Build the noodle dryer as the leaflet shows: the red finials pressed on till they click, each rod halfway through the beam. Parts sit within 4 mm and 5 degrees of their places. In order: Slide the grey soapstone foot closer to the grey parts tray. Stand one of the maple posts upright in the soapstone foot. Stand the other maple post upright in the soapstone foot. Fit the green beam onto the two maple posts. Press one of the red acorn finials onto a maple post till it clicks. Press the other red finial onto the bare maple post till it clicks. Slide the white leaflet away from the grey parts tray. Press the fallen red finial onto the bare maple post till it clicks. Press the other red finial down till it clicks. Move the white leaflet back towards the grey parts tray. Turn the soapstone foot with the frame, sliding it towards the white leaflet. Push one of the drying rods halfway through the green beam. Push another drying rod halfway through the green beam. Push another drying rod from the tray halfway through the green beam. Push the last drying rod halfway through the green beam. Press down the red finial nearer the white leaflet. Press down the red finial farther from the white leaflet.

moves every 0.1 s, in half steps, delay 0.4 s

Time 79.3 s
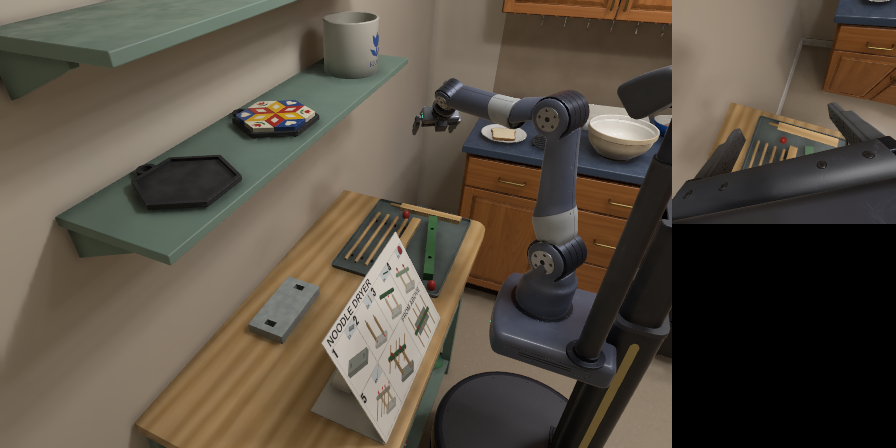C536 R574666614495577564600500508110e625609508

R500468500e499458502
Re499474502
hold
hold
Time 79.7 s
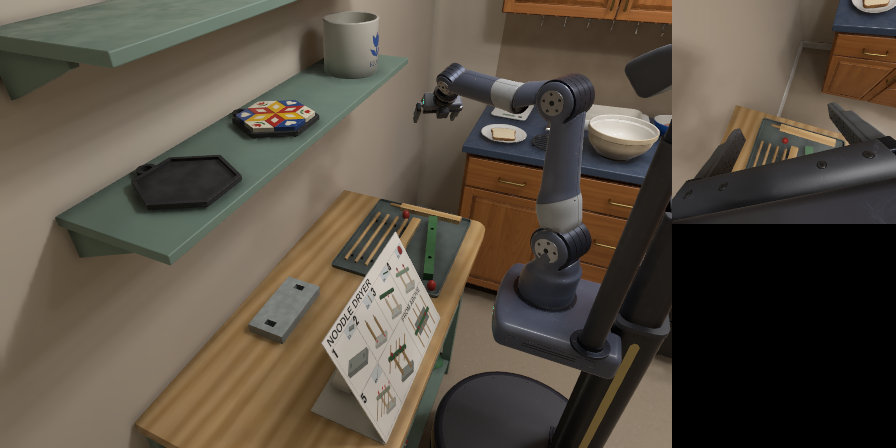C536 R574656614495577564600500508110e625602508

R503496499
hold
E501500
E517499
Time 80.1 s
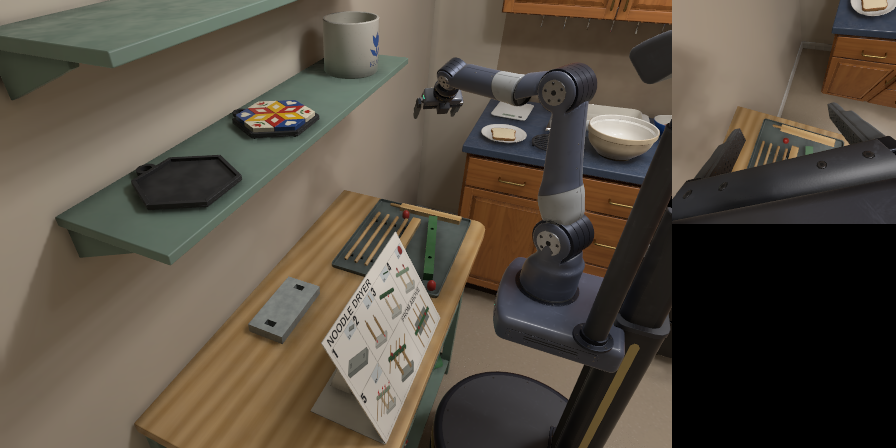C536 R574654614495577564600500508110e625596508

E545498
E575496
E592495
E590495
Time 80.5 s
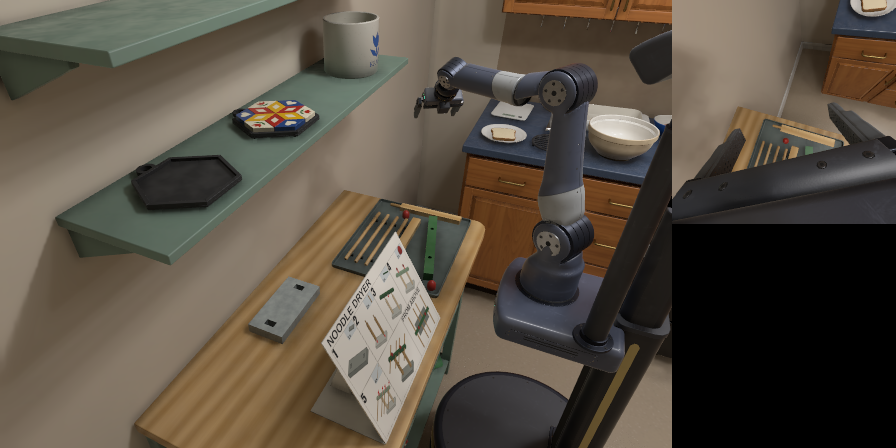C536 R574653614495577564600500508110e625596508

E566496
hold
hold
hold
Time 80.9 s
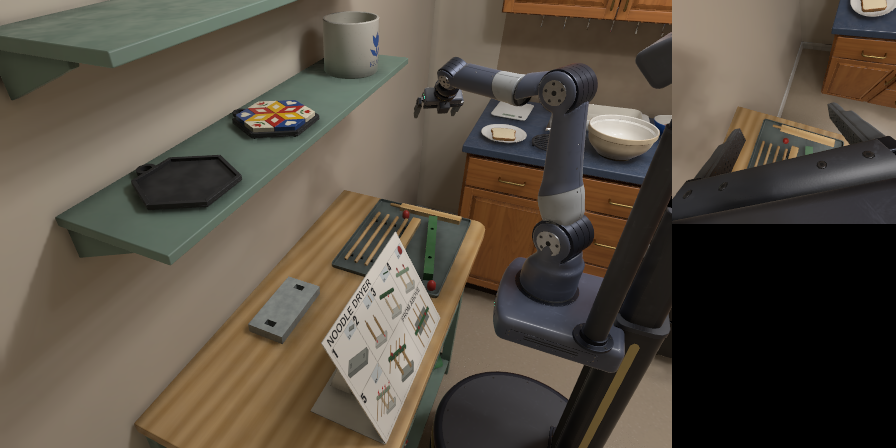C536 R574653614495577564600500508110e625596508

hold
hold
hold
R498502497500500500460
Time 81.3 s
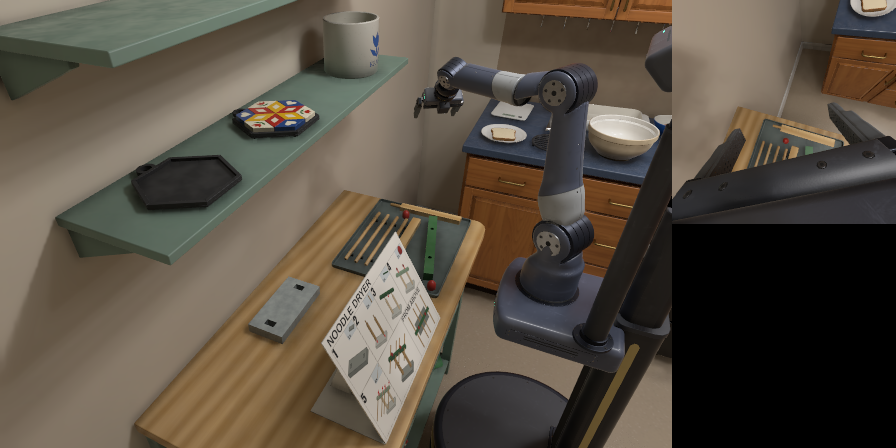C536 R574653614495577564600500508110e625596508

R484512486499496498460
R468524471496490498460
R452536457493486497460
R439546446493484497460
R431552441493482497460
R432552439492480495460
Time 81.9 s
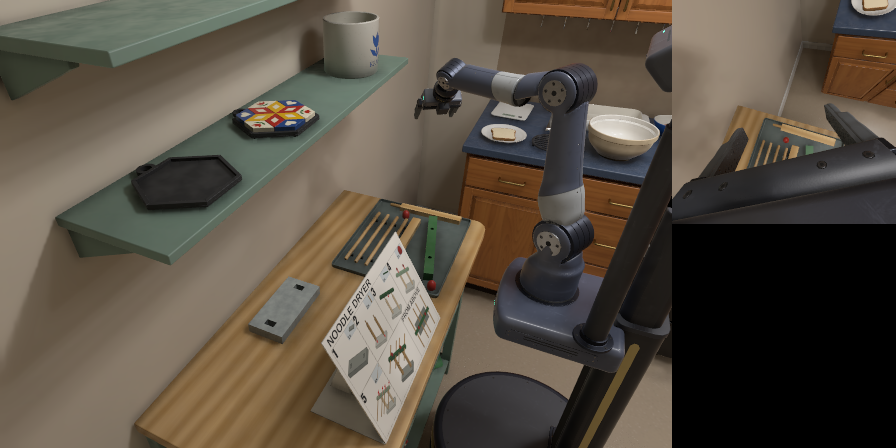C536 R572655612495577564600499509098e625596508

R431552437492480495467
R432552439492482495500
R432554439492480495500
R429554438492480495500
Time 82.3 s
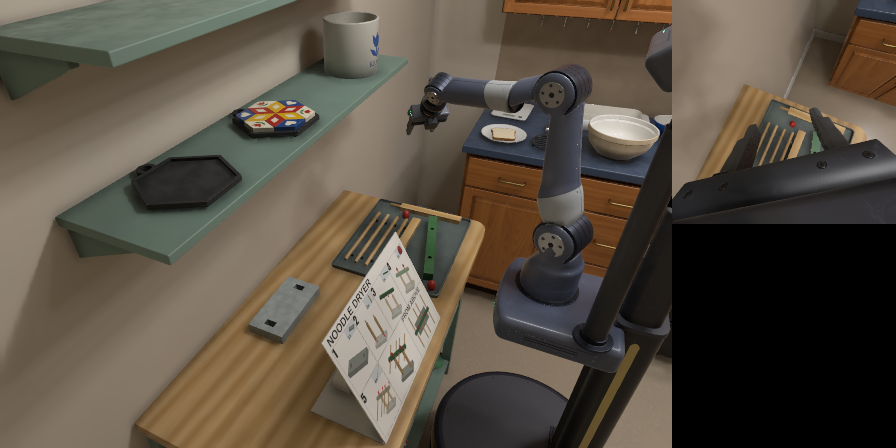C536 R558666600489580558597497523057e620597507

R432552439491480496500
R431554437491480496500
R432552439492480495500
R432552439492482495500
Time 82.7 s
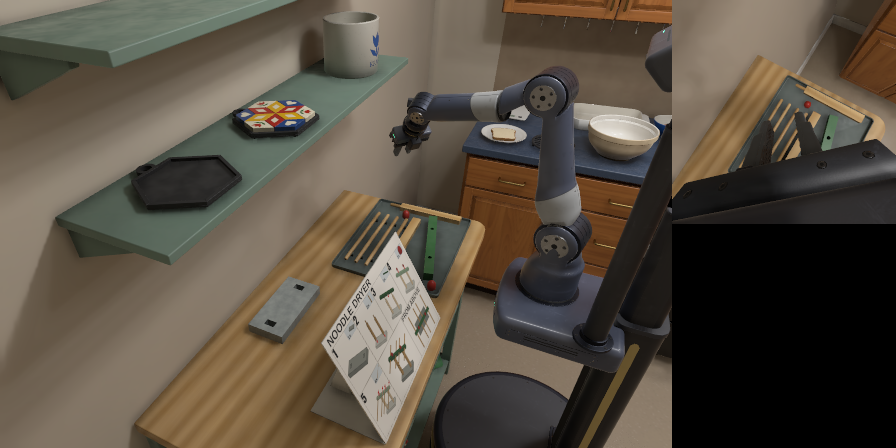C536 R542678586485584552593494537029e613599508

R432554439491482496500
R432554439492480498500
R434552439493480497500
R433550438492480495500
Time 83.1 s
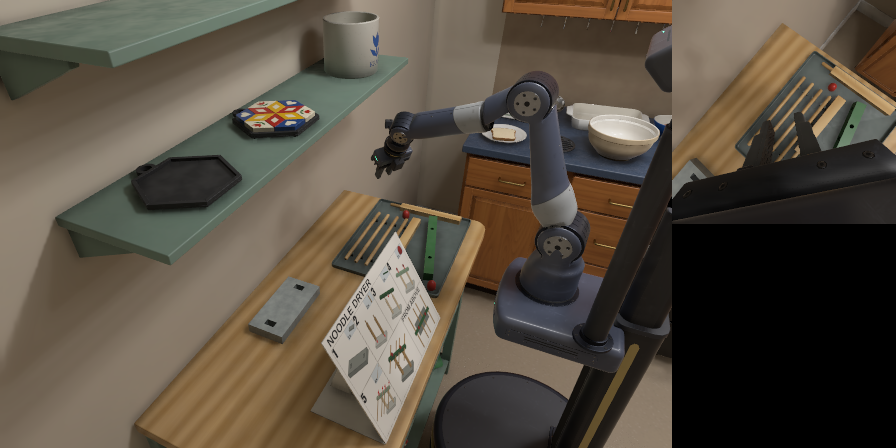C536 R529688574481587545587493549029e606601509

R431552437492480495500
R432552439492480495500
R433552438491482496500
R434552439492482498500
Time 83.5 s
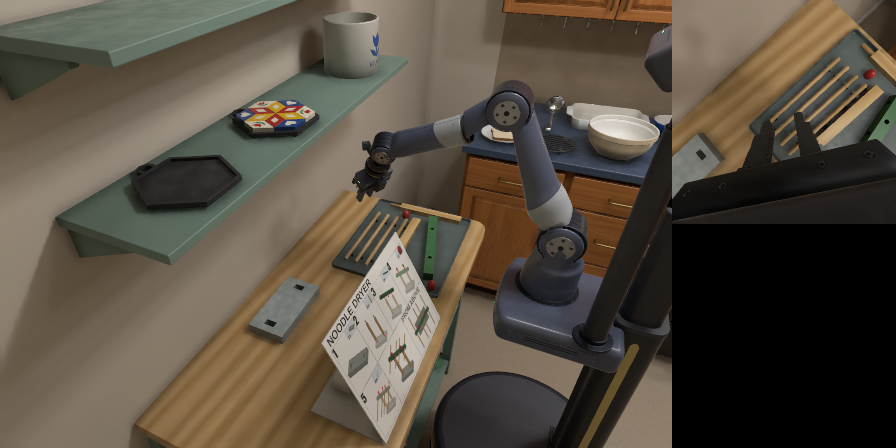C536 R513700561478590538579494561029e594607509

R433552438493480497500
R433552438492480495500
R433552438491480496500
R434550439491482496500
